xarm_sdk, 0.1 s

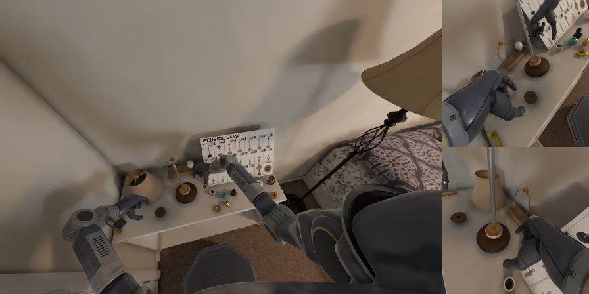R 493 13 102, -23 33 -92, 82 58 0, 47, tips 15 3 125, 15 88 125, 6 44 74, -10 40 66, -21 39 59. L 383 272 142, -8 -19 -98, -91 42 0, 26, tips 15 -18 124, 15 -76 126, 6 -44 74, -10 -40 66, -21 -39 60. Base. Camera 108 -16 832, 62 -15 -77, -23 -97 0
right.set_servo_cartesian([492.6, 13.0, 101.6, -179.8, -23.7, 125.0])
right.set_gripper_position(419)
right.move_thumb(15.3, 3.4, 124.5)
right.move_index(15.1, 88.0, 125.3)
right.move_middle(6.3, 43.6, 74.3)
right.move_ring(-10.2, 40.4, 66.3)
right.move_little(-21.4, 38.9, 59.5)
left.set_servo_cartesian([383.4, 272.0, 141.9, -179.8, -11.9, -115.0])
left.set_gripper_position(234)
left.move_thumb(14.8, -18.2, 124.4)
left.move_index(15.1, -75.6, 125.6)
left.move_middle(6.4, -43.8, 74.0)
left.move_ring(-9.6, -40.1, 65.6)
left.move_little(-21.3, -39.3, 59.8)
base.move(0.0, 0.0, 0.0)

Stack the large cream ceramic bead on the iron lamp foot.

right.set_servo_cartesian([481.0, -35.2, 100.0, -179.7, -23.8, 126.0])
right.set_gripper_position(260)
right.move_thumb(15.3, 23.4, 123.5)
right.move_index(16.1, 69.0, 124.3)
right.move_middle(6.3, 43.6, 71.3)
right.move_ring(-10.2, 40.4, 63.3)
right.move_little(-21.4, 39.9, 57.5)
left.set_servo_cartesian([383.2, 271.6, 142.1, -179.8, -11.9, -115.0])
left.set_gripper_position(232)
left.move_thumb(15.0, -17.9, 124.4)
left.move_index(15.1, -75.5, 125.6)
left.move_middle(6.5, -43.6, 73.3)
left.move_ring(-9.6, -40.1, 65.2)
left.move_little(-21.1, -39.3, 59.9)
base.move(0.2, -0.1, 0.0)
